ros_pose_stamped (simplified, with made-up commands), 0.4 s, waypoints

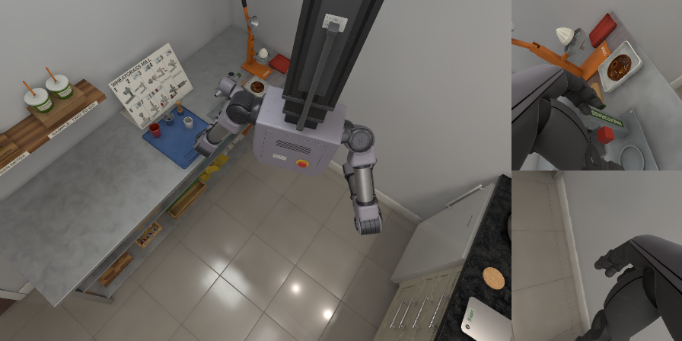R 201 -386 55, -15 -36 -92, 93 26 -25, 96, tips 15 -12 123, 26 105 124, 5 106 125, -16 106 122, -40 102 103. L 441 381 161, 10 21 -97, -97 24 -5, 71, tips 15 -4 124, 24 -90 125, 5 -90 125, -11 -40 66, -27 -38 59. Base. Camera -674 35 1475, 46 7 -88, 27 -96 7
right_pose: {position: {x: 0.2013, y: -0.3856, z: 0.0553}, orientation: {x: 0.579, y: 0.791, z: -0.191, w: 0.047}}
right_gripper: {position: 0.0960}
right_thumb: {thumb_x: 0.0150, thumb_y: -0.0121, thumb_z: 0.1231}
right_index: {index_x: 0.0259, index_y: 0.1055, index_z: 0.1244}
right_middle: {middle_x: 0.0050, middle_y: 0.1063, middle_z: 0.1253}
right_ring: {ring_x: -0.0161, ring_y: 0.1062, ring_z: 0.1217}
right_little: {little_x: -0.0397, little_y: 0.1020, little_z: 0.1032}
left_pose: {position: {x: 0.4414, y: 0.3812, z: 0.1609}, orientation: {x: -0.615, y: 0.779, z: 0.051, w: 0.107}}
left_gripper: {position: 0.0715}
left_thumb: {thumb_x: 0.0151, thumb_y: -0.0035, thumb_z: 0.1241}
left_index: {index_x: 0.0245, index_y: -0.0902, index_z: 0.1252}
left_middle: {middle_x: 0.0050, middle_y: -0.0898, middle_z: 0.1248}
left_ring: {ring_x: -0.0113, ring_y: -0.0398, ring_z: 0.0658}
left_little: {little_x: -0.0271, little_y: -0.0378, little_z: 0.0592}
base: {forward: 0.0000, left: 0.0000, turn_left: 0.000}

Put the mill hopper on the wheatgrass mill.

right_pose: {position: {x: 0.2013, y: -0.3860, z: 0.0554}, orientation: {x: 0.579, y: 0.791, z: -0.191, w: 0.047}}
right_thumb: {thumb_x: 0.0150, thumb_y: -0.0120, thumb_z: 0.1231}
right_index: {index_x: 0.0259, index_y: 0.1054, index_z: 0.1244}
right_ring: {ring_x: -0.0161, ring_y: 0.1062, ring_z: 0.1218}
left_pose: {position: {x: 0.4457, y: 0.3811, z: 0.2500}, orientation: {x: -0.632, y: 0.768, z: 0.042, w: 0.089}}
left_gripper: {position: 0.0719}
left_thumb: {thumb_x: 0.0152, thumb_y: -0.0036, thumb_z: 0.1241}
left_index: {index_x: 0.0245, index_y: -0.0900, index_z: 0.1252}
left_middle: {middle_x: 0.0050, middle_y: -0.0900, middle_z: 0.1248}
left_ring: {ring_x: -0.0114, ring_y: -0.0398, ring_z: 0.0659}
left_little: {little_x: -0.0272, little_y: -0.0376, little_z: 0.0589}
base: {forward: 0.0001, left: -0.0002, turn_left: 0.000}
